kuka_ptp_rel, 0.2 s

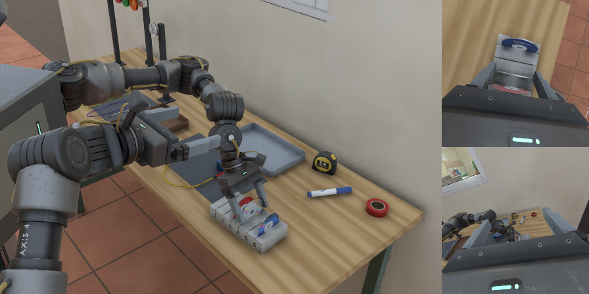R joints 88 19 -48 128 -64 -34 -53, 487 64 446, 52 84 -16, 85 -53 -5, 110. L joints 71 57 -74 114 -63 -22 -73, 557 295 67, 45 -26 -85, -50 -87 0, 79. Torso joints 707. Camera 743 -579 864, -25 79 -56, 95 30 0

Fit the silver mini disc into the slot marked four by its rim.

R: PTP_REL {A1 0.04, A2 -0.04, A3 -0.02, A4 0.00, A5 -0.03, A6 -0.03, A7 0.05}
L: PTP_REL {A1 -0.61, A2 0.07, A3 -0.10, A4 -0.25, A5 0.70, A6 -0.27, A7 -0.65}
L: GRIP(75.5)
